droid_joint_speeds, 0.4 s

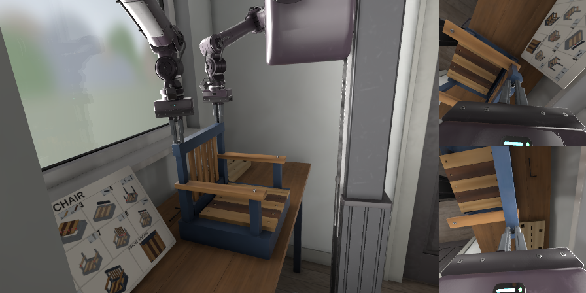R joints 98 62 -119 122 -69 -9 -111, 369 -252 351, 0 0 -100, 98 -19 0, 9. L joints 96 19 -114 104 -67 0 103, 411 44 351, 0 0 -100, 94 33 0, 9. Torso joints 947. Base. Camera 57 740 546, 29 -91 -29, -96 -28 -7

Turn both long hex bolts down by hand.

[-0.12, -0.02, 0.10, -0.03, -0.04, -0.05, 1.94, 1.00, 0.19, -0.10, -0.27, 0.03, 0.27, 0.12, -1.86, 1.00, 0.012, 0.000, 0.000, 0.000]
